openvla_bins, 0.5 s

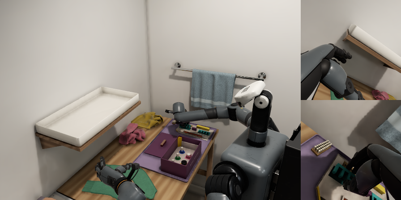R 243 169 1771, 13 86 49, 51 -48 71, 24, tips 17 27 123, 25 67 125, 6 67 124, -13 41 61. L -139 255 1011, 10 -16 98, 99 10 -9, 96, tips 17 13 122, 29 -106 123, 6 -107 125, -18 -107 121. Base. Camera 974, -4 -90 -43

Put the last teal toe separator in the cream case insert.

128 136 132 130 128 127 24 128 128 128 128 128 128 128 128 128 128 128 128 128 128 128 128 128 128 255 128 128 128 128 128 128 128 128 128 128 128 128 128 128 128
